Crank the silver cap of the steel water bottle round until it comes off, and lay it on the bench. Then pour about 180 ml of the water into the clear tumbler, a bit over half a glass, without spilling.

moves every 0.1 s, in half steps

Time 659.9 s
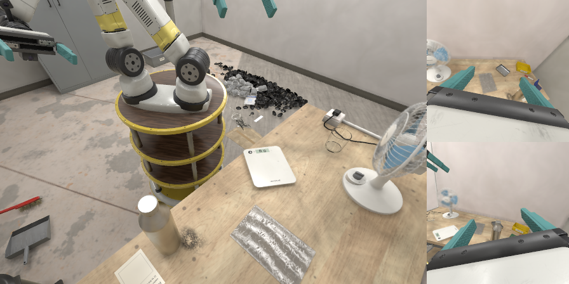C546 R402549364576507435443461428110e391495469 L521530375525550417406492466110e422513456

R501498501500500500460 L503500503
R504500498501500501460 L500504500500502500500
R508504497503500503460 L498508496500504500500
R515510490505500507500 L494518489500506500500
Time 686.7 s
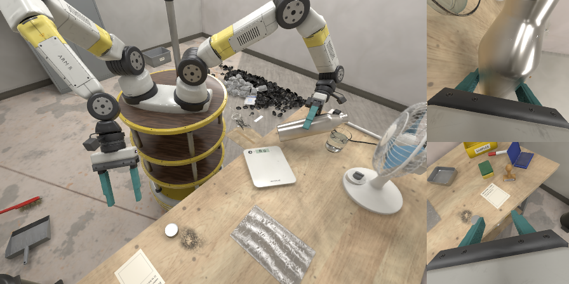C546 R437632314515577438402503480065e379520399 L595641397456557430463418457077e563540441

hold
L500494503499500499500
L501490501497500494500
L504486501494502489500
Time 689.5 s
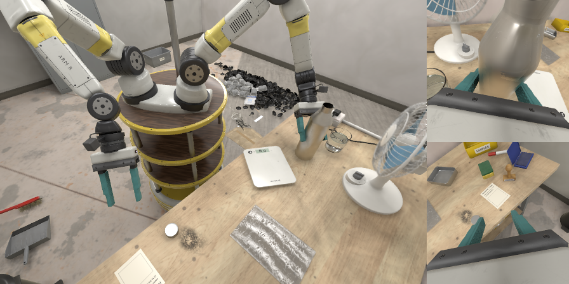C546 R437632314515577438402503480065e379520399 L600641385506558418400499492077e552526448

hold
hold
L499496501
hold
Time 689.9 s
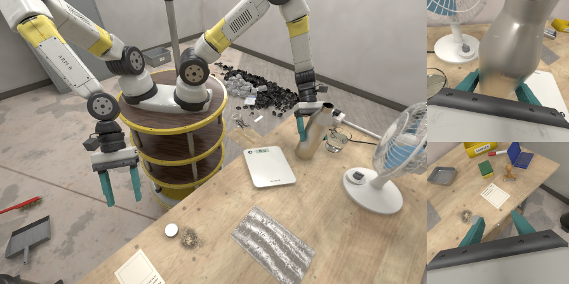C546 R437632314515577438402503480065e379520399 L600641385506557418400499492077e552526448

hold
hold
L499498501500500500533
hold
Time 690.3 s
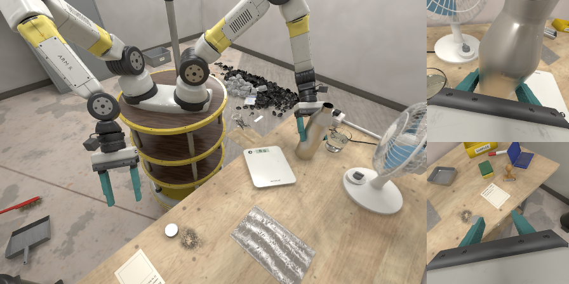C546 R437632314515577438402503480065e379520399 L600641385506558419400499492077e552526448

hold
hold
hold
hold
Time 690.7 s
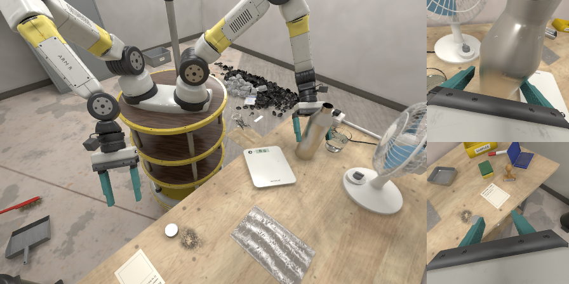C546 R437632314515577438402503480065e379520399 L600641385506558419400499492110e552526448

L499498504
L497496506499500499500
L498494509
L498488514
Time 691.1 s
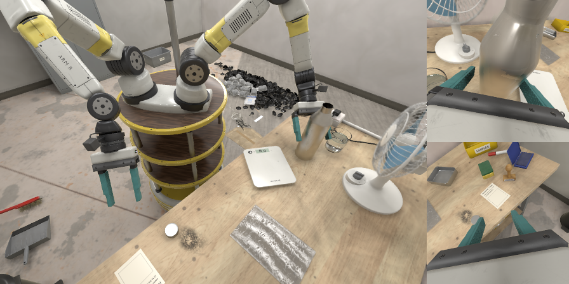C546 R437632314515577438402503480065e379520399 L600641385507557418400500492110e552526448

L497482524
L496472537
L496462548
L494450560500502500500
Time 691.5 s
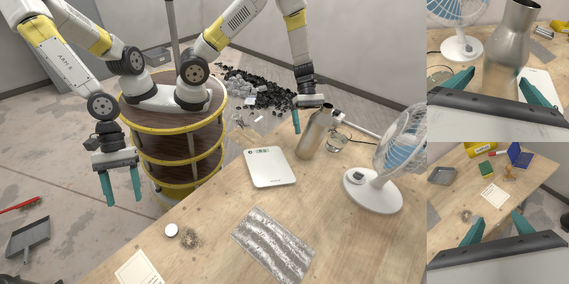C546 R437632314515577438402503480065e379520399 L600635392507557418400500491110e548522450

L493446567
L494448565
L496456554
L496470537
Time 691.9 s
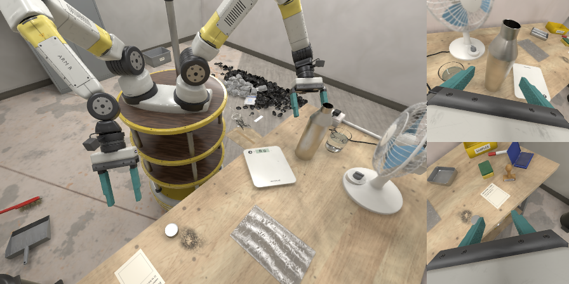C546 R437632314515577437402503480065e379520399 L599626404506557418400500492110e541516453

L497482521
L498492511
L499496504
hold
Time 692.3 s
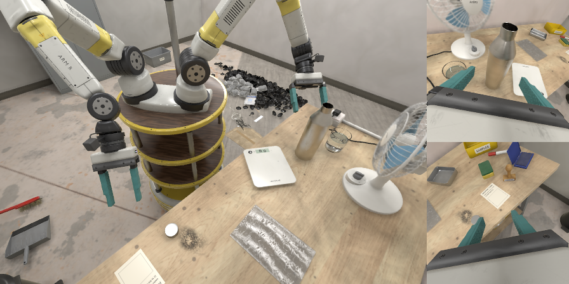C546 R437632314515577438402503480065e379520399 L598623408506557418400500492110e540515454

hold
hold
hold
hold
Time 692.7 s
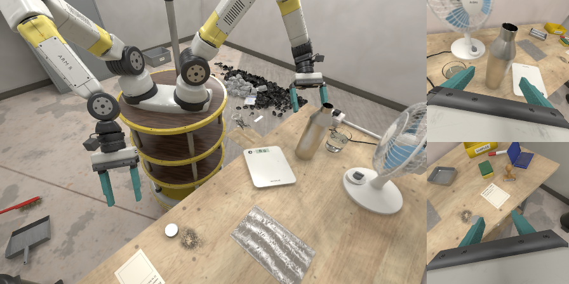C546 R437632314515577438402503480065e379520399 L598623408506557418400500492110e540515454

hold
hold
hold
hold
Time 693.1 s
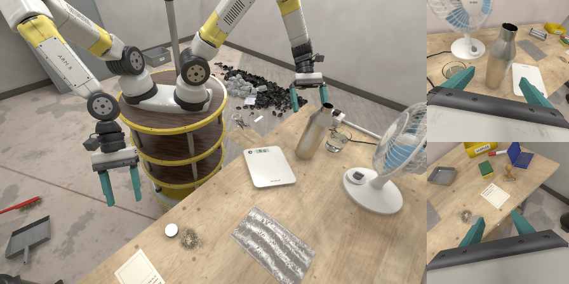C546 R437632314515577438402503480065e379520399 L598623408506557418400500492110e540515454

hold
hold
hold
hold
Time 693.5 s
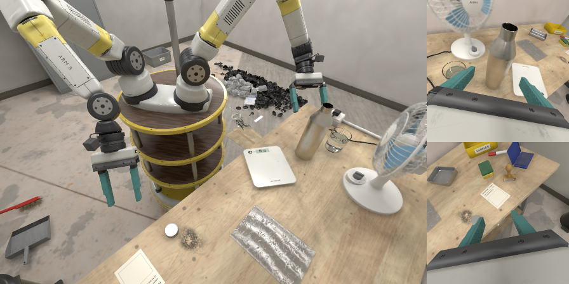C546 R437632314515577438402503480065e379520399 L598623408506557418400500492110e540515454

hold
hold
hold
hold
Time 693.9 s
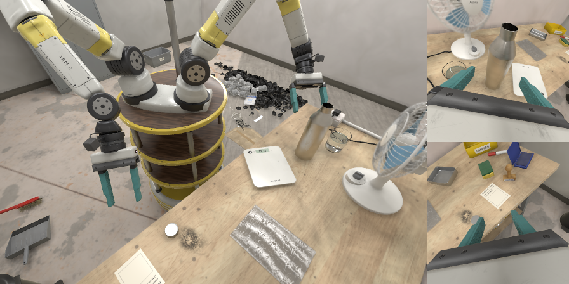C546 R437632314515577438402503480065e379520399 L598623408506557418400500492110e540515454

done
